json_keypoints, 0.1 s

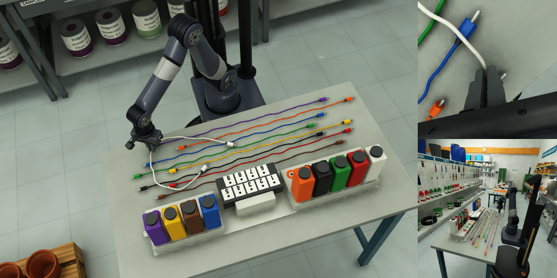R 266 -349 30, 0 0 -100, -57 -82 0, 4. Base. Camera 1222 -237 1443, -55 7 -83, 27 96 -10
{"arm": {"points": [266.0, -349.5, 150.0, 272.5, -339.1, 30.0, 258.7, -359.2, 30.0]}, "base": [0.0, 0.0, 0.000]}

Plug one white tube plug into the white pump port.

{"arm": {"points": [266.1, -349.4, 150.1, 273.1, -338.3, 30.1, 258.3, -359.9, 30.1]}}
